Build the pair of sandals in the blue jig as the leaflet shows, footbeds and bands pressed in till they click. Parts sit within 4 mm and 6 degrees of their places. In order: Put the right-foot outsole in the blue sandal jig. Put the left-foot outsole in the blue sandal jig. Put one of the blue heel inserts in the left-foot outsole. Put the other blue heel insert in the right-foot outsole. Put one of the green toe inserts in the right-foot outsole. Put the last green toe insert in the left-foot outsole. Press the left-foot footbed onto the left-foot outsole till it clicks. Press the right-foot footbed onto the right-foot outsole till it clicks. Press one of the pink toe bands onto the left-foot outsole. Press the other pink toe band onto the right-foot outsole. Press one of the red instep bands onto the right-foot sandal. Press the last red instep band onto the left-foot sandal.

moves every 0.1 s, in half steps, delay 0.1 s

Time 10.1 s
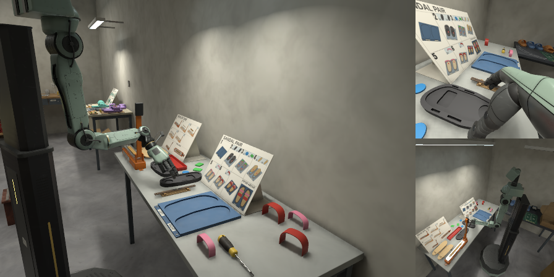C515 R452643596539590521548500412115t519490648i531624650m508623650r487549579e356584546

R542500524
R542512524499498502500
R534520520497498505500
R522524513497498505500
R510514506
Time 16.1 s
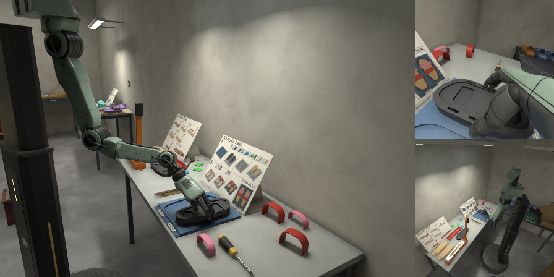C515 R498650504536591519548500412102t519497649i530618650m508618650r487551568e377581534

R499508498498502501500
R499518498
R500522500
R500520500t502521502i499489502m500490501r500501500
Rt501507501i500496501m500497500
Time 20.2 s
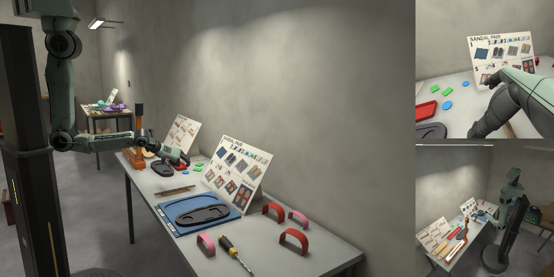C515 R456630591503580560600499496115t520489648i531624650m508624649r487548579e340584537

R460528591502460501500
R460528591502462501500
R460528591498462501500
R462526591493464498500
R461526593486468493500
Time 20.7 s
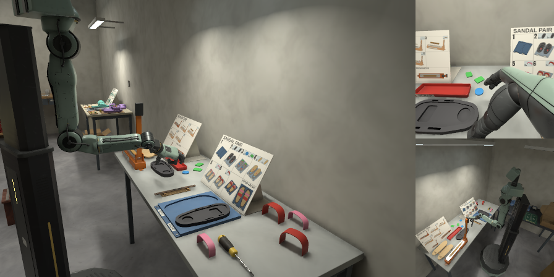C515 R444637616482581555595500532115t520489648i531624650m508624649r487548579e348585538

R458528596479474491500
R454528597477480490500
R455528595479486491500
R465528578488492493500
R475524554
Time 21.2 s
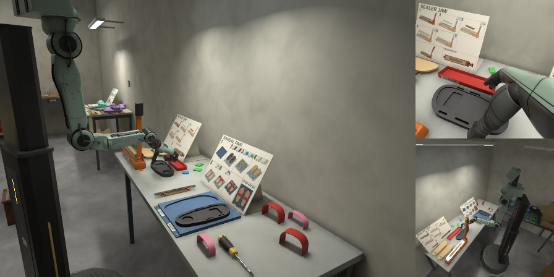C515 R434645639480591536588500547115t520489648i531624650m508624649r487548579e355584543

R486514526
R496502507
hold
hold
R498526507
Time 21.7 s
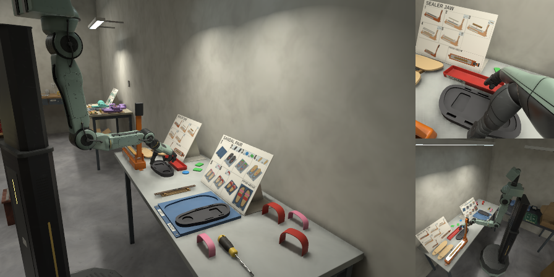C515 R431647644481591536588500548115t520489648i531624650m508624649r487548579e357584545

R494548510
R494548510
R496538507
R497522505
hold
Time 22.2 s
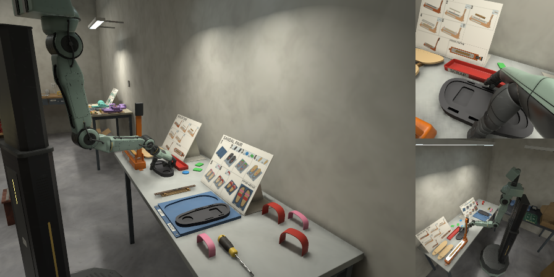C515 R430657646481591536588500548115t520489648i531624650m508624649r487548579e359584547

hold
Rt500505501i500497500m500497500
Rt500509501i500494500m500494500
hold
Rt500505500i500495500m500494500
Rt500504501i500497501m500497501
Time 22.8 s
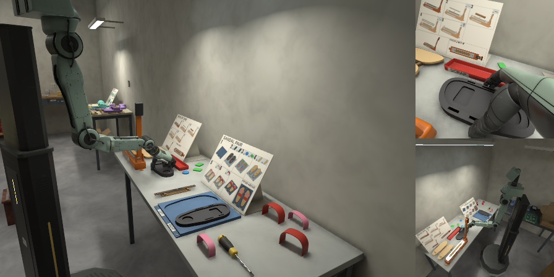C515 R430658646481591536588500548106t520495648i531619649m508620649r487548579e359584548

Rt500515502i500492502m500493501r500500498
Rt501526502i499488502m500489501r500500496
Rt501529502i499486502m500486500
R500500500501498502500t501528501i499485502r500500496
Rr500500497
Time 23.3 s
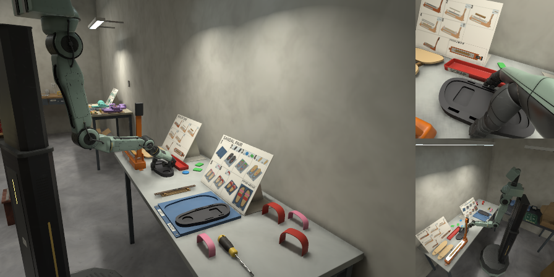C515 R430658646481591536588500548102t519497649i531618650m508619650r487548576e359584548

Rr500500497
Rr500501497
hold
R500498500r500501497
R500480500
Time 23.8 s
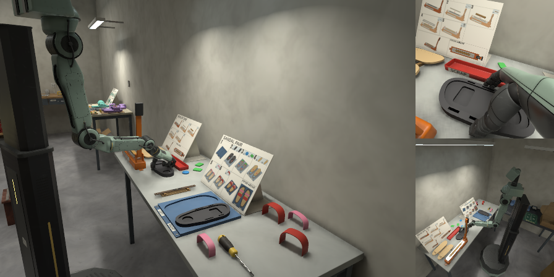C515 R430658646480591536587500548102t519497649i531618650m508619650r487549571e359584548

R502460499t502527501r500501497
R515452494
R529448486
R546442479505500503500r500502499
R558436476510500506500
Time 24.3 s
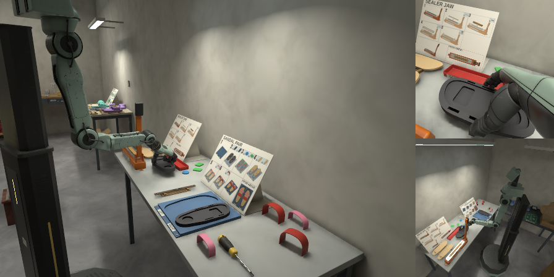C515 R433648644480591536587500548102t520497649i531618650m508619650r487550568e359584547

R562428477515498508500
R557424481520498511500
R542426487520496511500
R524428498517496510500
R503432510515496510500
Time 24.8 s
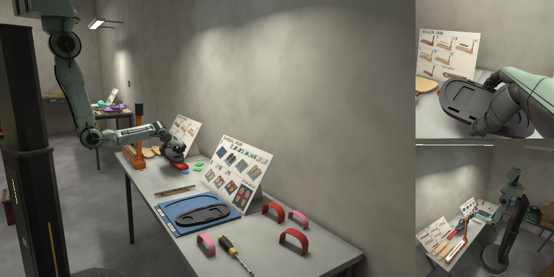C515 R447628639472583549587500550102t520497649i531618650m508619650r487552567e366583548

R483436521515494508500
R465440530513492509500
R449446534513492509500
R451460532508494506500
R463474523502496501500
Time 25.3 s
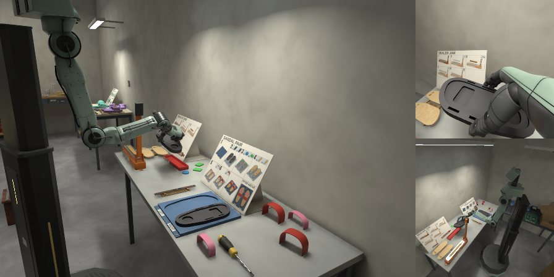C515 R441610646463573557584500555102t520497649i531618650m508618650r487552567e366583549

R480486512
R495496503
hold
hold
hold
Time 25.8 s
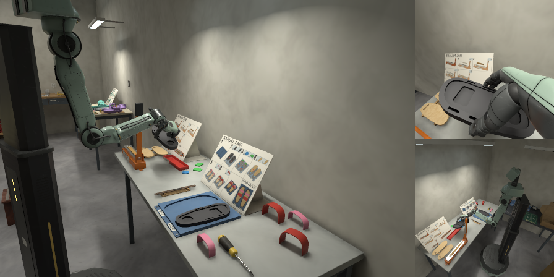C515 R436606649461572557583500556102t520497649i531618650m508618650r487552567e365583549

B500500498
B501500494
B502500490
R500500500 B503500486
B504500482
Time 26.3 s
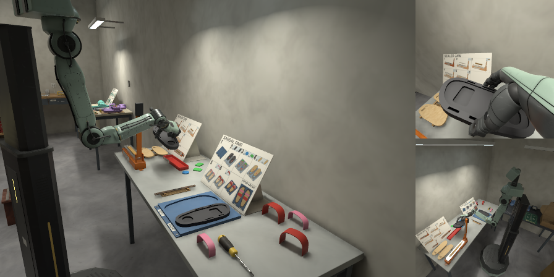C515 R438606648462572558583500555102t520497649i531618650m508618650r487552567e366583549

B504500478
B505500475
R501498498 B505500471
B506500467
B507500464
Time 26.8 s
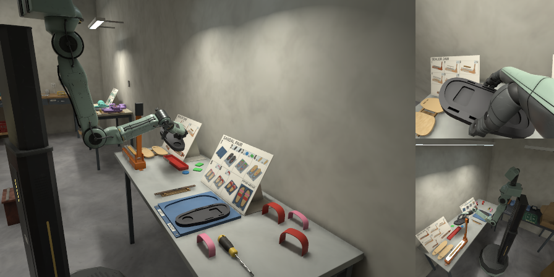C515 R452606639468572561589500546102t520497649i531618650m508618650r487552567e370583548

B508500461
B508500457
B509500454
B510500451
B510500448
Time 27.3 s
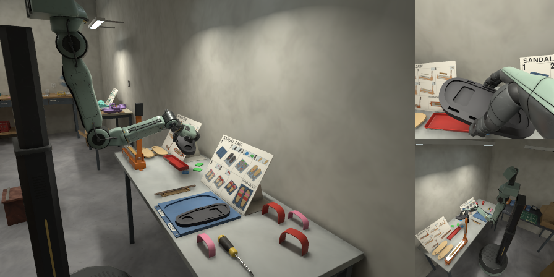C515 R470606624477572565594500533102t520497649i531618650m508618650r487552567e376583546

B510499445
B511499443
R499500498 B512499441
B512499439
B512499438
